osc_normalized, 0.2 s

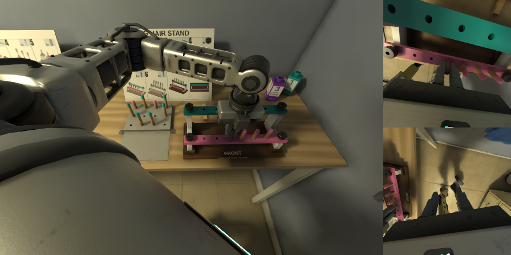R 325 -203 232, 0 0 -100, -47 -88 0, 42. L 392 106 111, 0 0 -100, 62 -78 0, 12. Base. Head 37 53. Camera 99 45 492, 49 37 -79, 60 -80 0

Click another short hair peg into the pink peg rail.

[0.000, 0.000, 0.000, 0.000, 0.000, 0.000, 0.24, 0.000, -0.001, -0.031, 0.000, 0.000, 0.000, 1.00, 0.000, 0.000, 0.000, 0.000, 0.000]
